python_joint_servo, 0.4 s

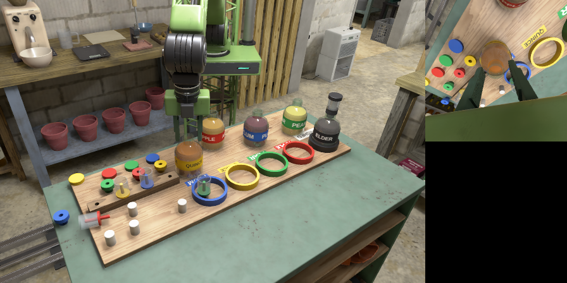R joints 9 42 93 1 45 -8, 900 -135 128, -1 1 -100, 4 100 1, 49. Torso joints 649. Base. Camera 1640 -140 638, -81 8 -58, 8 100 2
arm.servo_j([0.162, 0.729, 1.627, 0.010, 0.791, -0.132])
arm.gripper.move(0.049)
torso.move(0.649)
base.move(0.000, 0.000, 0.000)

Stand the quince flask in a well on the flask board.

arm.servo_j([0.162, 0.738, 1.632, 0.011, 0.779, -0.132])
arm.gripper.move(0.040)
